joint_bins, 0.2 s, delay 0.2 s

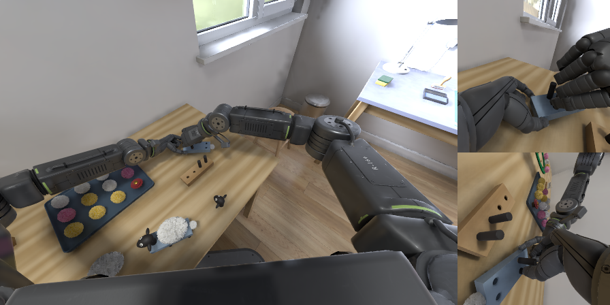R joints 76 18 -89 86 87 -38 -59, 533 112 61, 48 22 -85, -38 93 3, 12, tips 12 22 105, 12 57 105, 6 35 61, -8 33 54, -18 32 49. L joints 66 59 -92 101 72 -13 63, 548 146 23, 0 -74 -67, -100 0 0, 26, tips 15 -13 104, 15 -64 105, 5 -37 53, -9 -36 47, -18 -35 43. Torso joints 635. Base. Camera 128 -5 518, 61 -5 -79, -8 -100 0

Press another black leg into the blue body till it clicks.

131 133 132 131 133 123 125 38 128 128 128 128 128 128 128 128 128 128 128 128 128 129 129 128 128 128 128 128 128 128 33 128 128 128 128 128 128 128 128 128 128 128 128 128 128 128 128 128 128 128
